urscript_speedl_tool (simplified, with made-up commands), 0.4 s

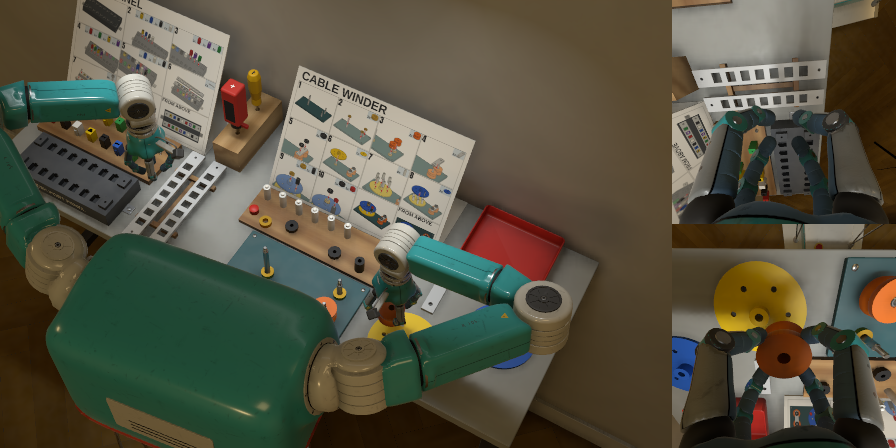R 124 1570 891, 1 100 -1, -26 1 96, 48, tips 0 -31 123, 31 0 123, 0 30 123, -30 0 123. L -372 1490 1178, 0 100 -1, 18 -1 -98, 28, tips 0 21 123, 21 0 123, 0 -21 123, -21 0 123. Base. Camera 1675, 1 82 57, 100 -1 0

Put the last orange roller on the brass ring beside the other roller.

right: speedl(in_tool([0.143, 0.196, -0.021, 0.00, 0.00, 0.00]), a=5)
right: rq_move(188)
right: set_thumb([0.000, 0.000, 0.000])
right: set_index([0.000, 0.000, 0.000])
right: set_middle([0.000, 0.000, 0.000])
right: set_ring([0.000, 0.000, 0.000])
left: speedl(in_tool([0.000, -0.001, 0.000, 0.00, 0.00, 0.00]), a=5)
left: rq_move(198)
left: set_thumb([0.000, 0.000, 0.000])
left: set_index([0.000, 0.000, 0.000])
left: set_middle([0.000, 0.000, 0.000])
left: set_ring([0.000, 0.000, 0.000])
set_base([0.000, 0.000, 0.000])
